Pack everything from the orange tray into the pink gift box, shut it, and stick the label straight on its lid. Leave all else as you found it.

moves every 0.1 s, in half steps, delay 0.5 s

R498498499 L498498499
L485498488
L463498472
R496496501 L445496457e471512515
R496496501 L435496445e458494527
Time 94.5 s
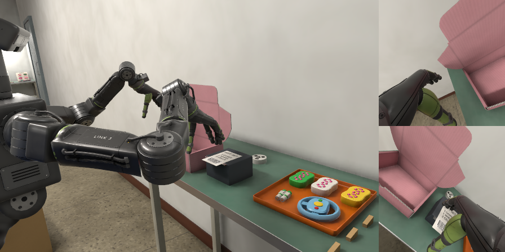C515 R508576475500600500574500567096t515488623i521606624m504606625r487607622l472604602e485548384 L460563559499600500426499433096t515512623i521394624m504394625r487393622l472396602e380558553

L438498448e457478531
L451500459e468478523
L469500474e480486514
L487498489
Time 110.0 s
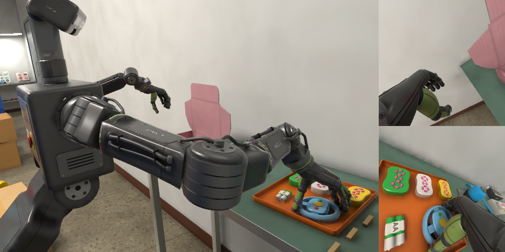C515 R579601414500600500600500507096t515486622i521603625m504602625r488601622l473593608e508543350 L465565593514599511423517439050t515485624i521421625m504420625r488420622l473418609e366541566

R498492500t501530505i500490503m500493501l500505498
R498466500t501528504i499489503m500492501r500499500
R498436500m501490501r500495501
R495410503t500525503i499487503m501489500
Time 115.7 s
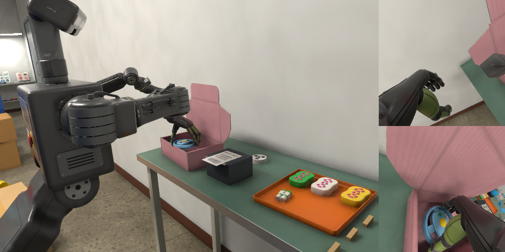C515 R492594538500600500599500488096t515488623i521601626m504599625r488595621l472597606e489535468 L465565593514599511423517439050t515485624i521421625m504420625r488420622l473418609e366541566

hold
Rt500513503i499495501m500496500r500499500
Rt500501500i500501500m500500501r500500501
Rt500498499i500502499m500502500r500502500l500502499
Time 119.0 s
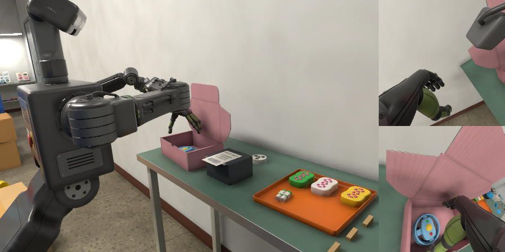C515 R492580538500600500599500488096t515485621i521606624m504609624r488610620l472606601e490531467 L465565593514599510423517439050t515485624i521421625m504420625r488420622l473418609e366541566

Ri501499501m501498501r502468451l505456454
Rr501492471l502484462
Rl500499485
Rr500500497
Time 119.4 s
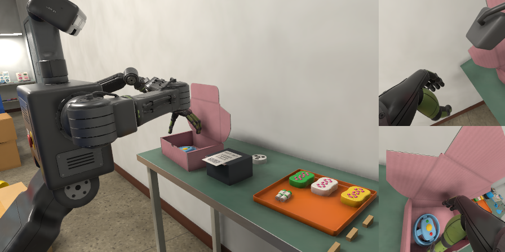C515 R492580538500600500599500488096t515485622i522607624m505609624r488598622l472603603e490531467 L465565593514599511423517439050t515485624i521421625m504420625r488420622l473418609e366541566

Rl501500498
hold
Rt500503501i500498500m500497500
R507496479500496500500
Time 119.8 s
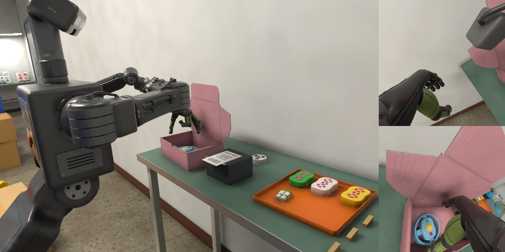C515 R492580538500600500599500488096t515488623i524606624m506606625r490540570l478539565e490531467 L465565593514599511423517439050t515485624i521421625m504420625r488420622l473418609e366541566

R520494449500490500500e556486460 Le498500500
R530490421500486500500e581470434
R536488404500484500500e583468423
R538488398500484500500e578454409
R538490398500482502500e565438406
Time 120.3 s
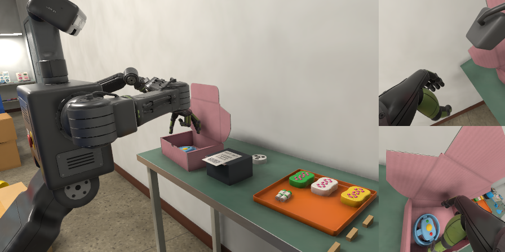C515 R492580538500600500599500488096t515488623i524604625m506606625r490540567l479539561e490531467 L465565593514599511423517439050t515485624i521421625m504420625r488420622l473418609e366541566

R538490398498482502500e557454402
R538488398498484500500e552478397
R540490398500484500500e546488389
R546492400500482502500e537492383
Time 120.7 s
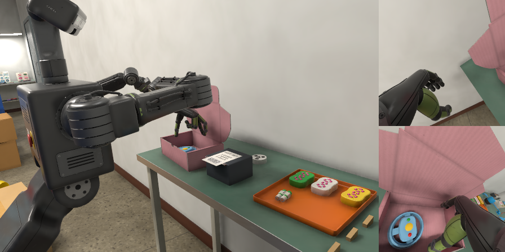C515 R498579524501600501600499498095t515491624i523599626m506604625r490540567l479539560e506527454 L465565593514599510423517439050t515485624i521421625m504420625r488420622l473418609e366541566

R554492406498482500500
R563496414498482500500
R575500425500482500500
R587502436500482500500
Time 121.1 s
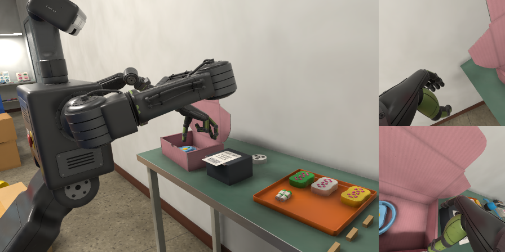C515 R506577502500600501599499511095t515491624i523599626m506604625r490540567l479539560e519517432 L465565593514598510423517439050t515485624i521421625m504420625r488420622l473418609e366541566

R593504445500482500500
R597506452500482500500
R599506455500482500500
R598506457500482500500
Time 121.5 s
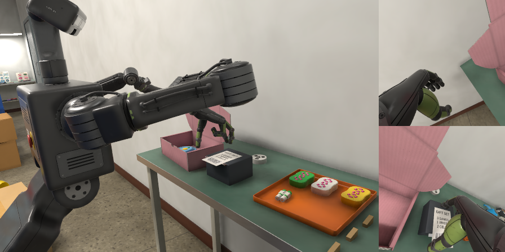C515 R518576481500600500597500525095t515491624i523599626m506604625r490540567l479539560e526517405 L465565593514598511423517439050t515485624i521421625m504420625r488420622l473418609e366541566

R596506456500482500500
R598506457500482498500
R598506457500482498500e491504475
R596506456500482500500
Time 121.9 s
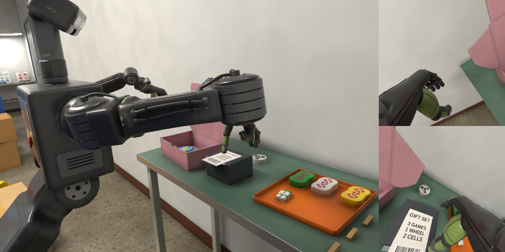C515 R538577469500600500592500538095t515491624i523599626m506604625r490540567l479539560e525522383 L465565593514599511423517439050t515485624i521421625m504420625r488420622l473418609e366541566

R585504462502486498500
R566504470502488498500
R539500480500492498500
R514498493
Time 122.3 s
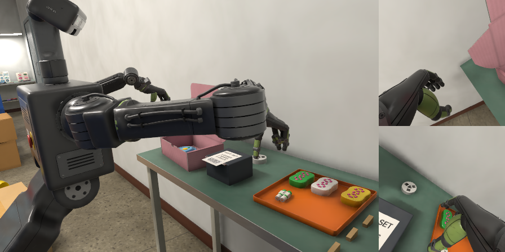C515 R563579459499600500586501552095t515491624i523599626m506604625r490540567l479539560e522525372 L465565593514599511423517439050t515485624i521421625m504420625r488420622l473418609e366541566

hold
hold
hold
hold
